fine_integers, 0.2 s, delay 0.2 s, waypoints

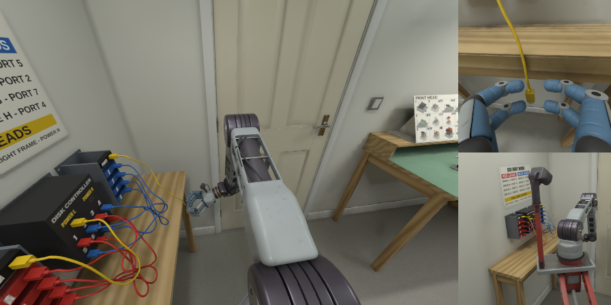R 838 -73 760, 38 86 -36, 91 -40 -1, 28, tips 18 -22 130, 18 21 131, -18 22 130, -18 -22 131. Base. Camera 277 132 1414, 65 -56 -51, -65 -76 0
83754,-7288,75991,-18252,-11817,-12493,2760,1846,-2215,13033,1842,2145,13061,-1842,2156,13048,-1842,-2158,13065,0,0,0

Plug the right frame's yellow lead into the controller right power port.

83584,-6866,76165,-17939,-11595,-13108,2751,1847,-2174,13063,1842,2133,13057,-1842,2192,13031,-1842,-2203,13050,-10,-28,1
